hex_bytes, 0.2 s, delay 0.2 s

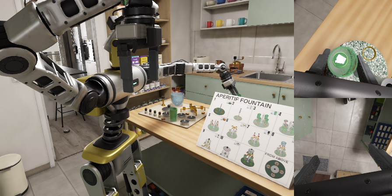R -15 93 449, 0 100 0, 47 0 88, 110. L 565 386 1234, 46 85 -27, -51 0 -86, 57. Base. Camera 555, -1 29 96, 100 5 0

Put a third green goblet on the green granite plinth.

800800800800800800000748831954800800800860800800800
